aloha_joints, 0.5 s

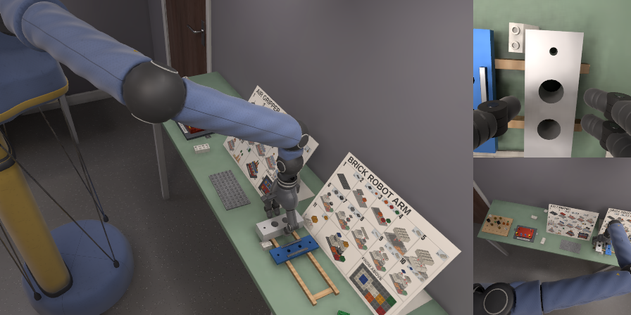R joints 83 89 -115 81 -58 4 12, 471 -909 52, 0 -1 -100, 32 95 0, 66, tips 0 -45 176, 15 43 178, -15 43 178. Torso joints 912. Base. Camera -207 -1364 1004, 54 54 -65, 73 -69 4
[1.456, 1.545, -2.014, 1.406, -1.015, 0.072, 0.208, 0.43, 0.000, -0.045, 0.176, 0.015, 0.043, 0.178, -0.015, 0.043, 0.178, 0.912, 0.000, 0.000, 0.000]

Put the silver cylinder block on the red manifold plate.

[1.455, 1.547, -2.013, 1.406, -1.015, 0.072, 0.206, 0.37, 0.000, -0.040, 0.176, 0.015, 0.038, 0.178, -0.015, 0.038, 0.178, 0.912, 0.000, 0.000, 0.000]
